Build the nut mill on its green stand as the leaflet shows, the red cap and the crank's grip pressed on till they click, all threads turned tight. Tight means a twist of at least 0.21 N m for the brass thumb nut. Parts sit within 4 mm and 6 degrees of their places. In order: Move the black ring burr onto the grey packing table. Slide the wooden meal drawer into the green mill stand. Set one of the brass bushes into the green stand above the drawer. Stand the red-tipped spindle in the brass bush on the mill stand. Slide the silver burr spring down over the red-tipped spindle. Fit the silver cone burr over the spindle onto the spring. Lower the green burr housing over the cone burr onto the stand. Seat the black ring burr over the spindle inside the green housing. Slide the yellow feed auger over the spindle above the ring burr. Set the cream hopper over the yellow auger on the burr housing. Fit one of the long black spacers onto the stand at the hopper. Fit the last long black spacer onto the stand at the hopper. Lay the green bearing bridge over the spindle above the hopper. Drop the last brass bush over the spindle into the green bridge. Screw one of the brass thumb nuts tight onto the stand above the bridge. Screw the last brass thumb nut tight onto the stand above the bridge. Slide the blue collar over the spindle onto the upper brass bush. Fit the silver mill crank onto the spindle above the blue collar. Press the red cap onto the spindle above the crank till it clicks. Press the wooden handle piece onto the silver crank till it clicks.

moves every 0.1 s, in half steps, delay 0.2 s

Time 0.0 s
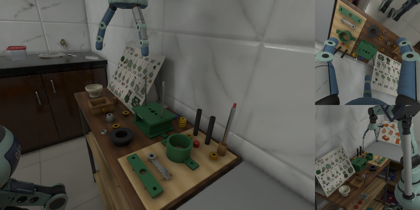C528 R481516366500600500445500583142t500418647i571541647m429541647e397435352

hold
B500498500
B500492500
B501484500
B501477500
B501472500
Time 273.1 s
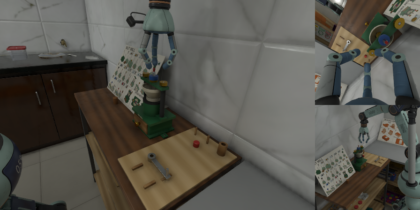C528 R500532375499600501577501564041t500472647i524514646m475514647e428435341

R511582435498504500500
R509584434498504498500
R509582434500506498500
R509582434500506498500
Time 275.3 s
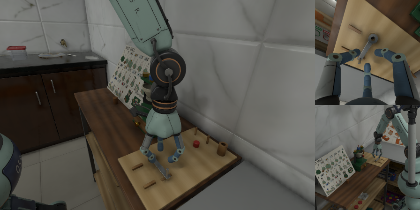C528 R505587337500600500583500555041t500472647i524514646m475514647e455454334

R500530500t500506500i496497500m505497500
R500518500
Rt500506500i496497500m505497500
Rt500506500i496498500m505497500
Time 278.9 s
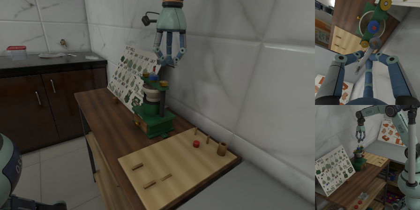C528 R509529384500600500586500551012t500482647i508509643m493509643e435440347

R502500498502500500500
hold
R500500500
hold
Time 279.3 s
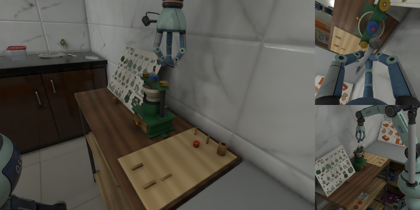C528 R510529384500600500586500551012t500482647i508509643m493509643e436440346

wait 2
R491504504497500507500
R482508511491500515500
R477514514490500518500
R477520512490500518500
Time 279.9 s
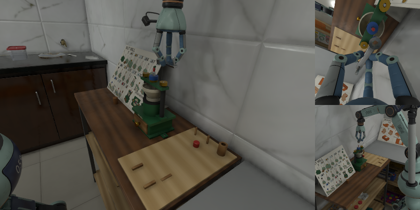C528 R508529385496600499586504551012t500482647i508509643m493509643e437442348

R486522508493500513500
R495522503
hold
R498504498
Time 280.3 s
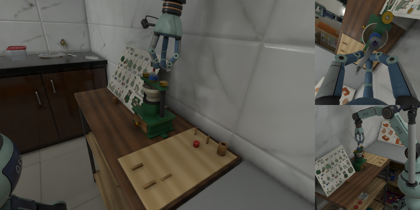C528 R504533387485599493585516550012t500482647i508509643m493509643e441446351

hold
R500500500
hold
R500504500
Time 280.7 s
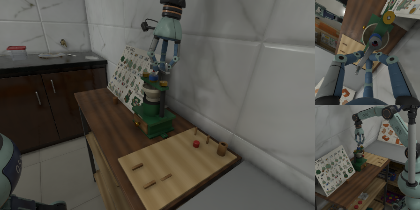C528 R504535387485599493585516550012t500482647i508509643m493509643e441446351

R500510500
R502512500
R502508500
R500504500
R500502500
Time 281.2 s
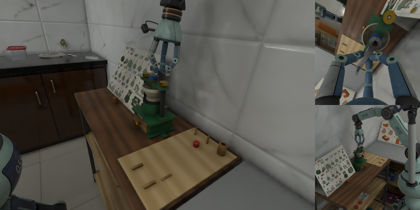C528 R504537387485599493585516550012t500482647i508509643m493509643e441447351

R500504500
R500508500
R500510500
R500510500
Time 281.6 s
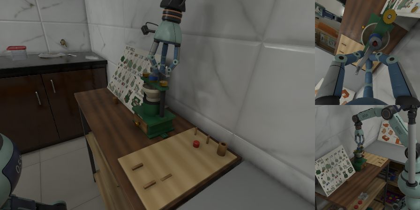C528 R504538387485599493585516550012t500482647i508509643m493509643e442447351

hold
R500502500
hold
hold
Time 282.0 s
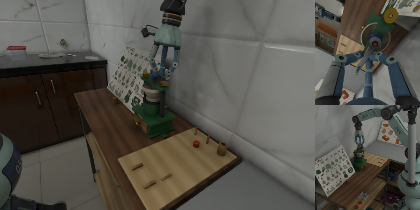C528 R504539387485599493585516550012t500482647i508509643m493509643e442447352

R502506502500496500500
R502510502500492500500t500509496i497495498m503494498
R502508502t500503498i499498499m501498499
R500502500500498500500t500499500i501501500m499501500
Rt500497500i503502500m497502500
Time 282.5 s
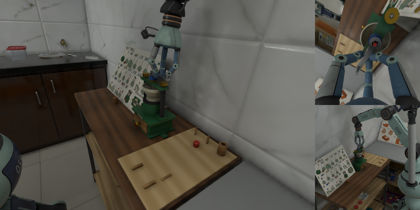C528 R504541387485599492583516553013t500481647i508509643m493509643e442448352

Rt500496500i505502500m495502500
Rt500494499i510503502m490503502
Rt500496500i509502503m490502503
Rt500498500i507501503m492501503
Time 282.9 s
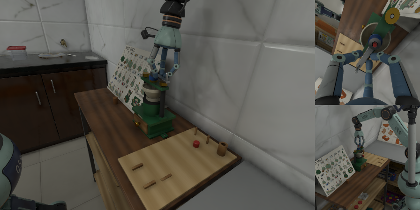C528 R504541387485599492583516553023t500476647i513511643m488511643e442448352

Ri504500502m495500502
Rm497500501
Ri502500500
Rt500501500
hold
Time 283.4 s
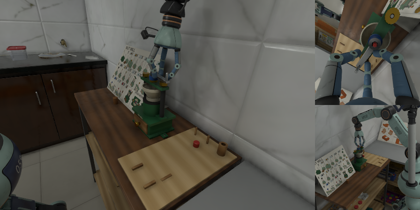C528 R504541387485599492583516553034t500475647i521512646m479512647e442448352

R500498500
R500484500
R500466500
R504448501
R512440500500496500500t500499500i501501500m499501500
R536458503504474499500
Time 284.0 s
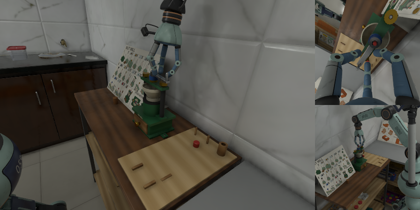C528 R504536387485599492583516553034t500475647i522512646m479512647e441446351

R560484506508452500500
R569508501511442498500m499500500
R564528494509444498500
R556554484509448498500
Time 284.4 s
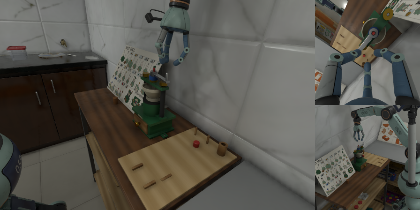C528 R514528388488599493568513572036t500474647i523513646m478513647e447452352

R549580479509448496500
R545592468507446495500
R538594461507446495500
R532594449507446495500
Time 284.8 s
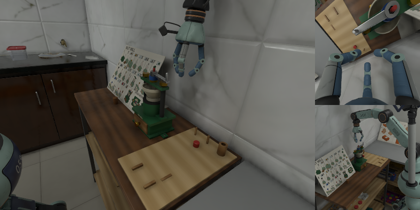C528 R525542384492600496534507594036t500474647i523513646m478513647e455460352

R529592445507444495500
R528588442505444493500
R525588444503446493500
R522584449503452494500
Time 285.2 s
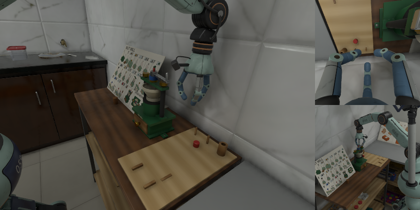C528 R533562373495600498493501600036t500474647i523513646m477513647e461466347

R521580457503460494500
R511560476501476496500
R503540493
R500520500
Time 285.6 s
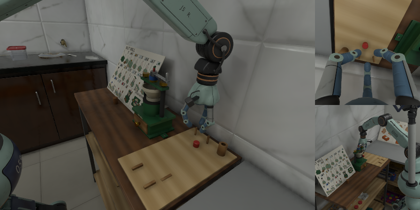C528 R537580362499600500461500592036t500474647i523513646m477513647e466473344

hold
hold
hold
hold
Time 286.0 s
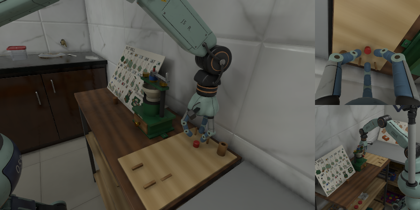C528 R537584362500600500460500592036t500474647i523513646m477513647e467474344

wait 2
R502510502
R502520502
R502530502
R500536502
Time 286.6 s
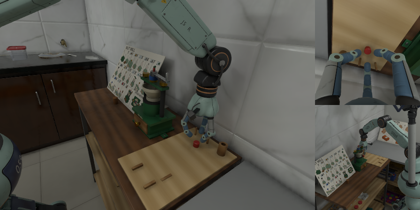C528 R537586362500600500460500592036t500474647i523513646m477513647e467475344

R498532502
R500522500t500506500i496498500m504498500
R500512500
Rt500506500i496498500m504498500
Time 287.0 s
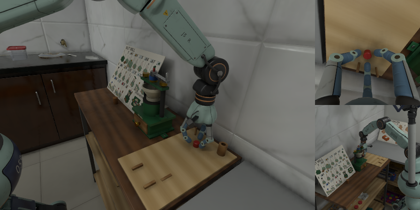C528 R537592363500600500460500592034t500476647i522513646m478512647e469479345

Rt500506500i496498500m504498500
Rt500506500i496498500m504498500
Rt500506500i496498500m504497500
Rt500506500i496497500m505497500
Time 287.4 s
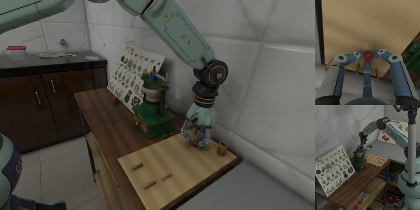C528 R537593363500600500460500592021t500484647i517510646m483510647e469480345

Rt500503498i497498498m503498498
Rt500507496i491494495m510495495
Rt500512493i485491491m515491491
Rt500513493i484490491m516491491
